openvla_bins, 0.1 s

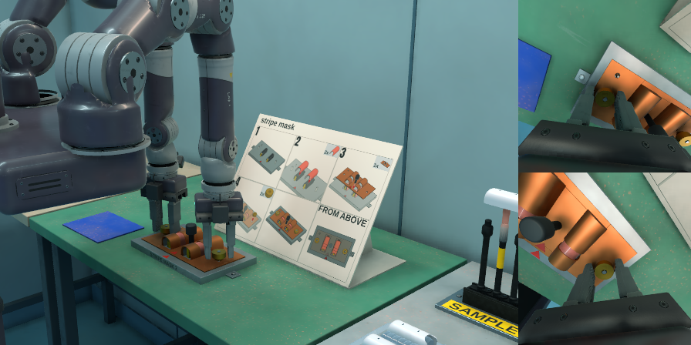R -83 163 1358, -1 96 28, 99 -3 14, 36. L -213 124 1491, 1 96 30, 89 13 -43, 36. Base. Camera 595, 0 -96 -29

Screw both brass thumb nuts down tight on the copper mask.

128 128 128 129 85 116 97 128 128 128 128 85 115 98 128 128 128
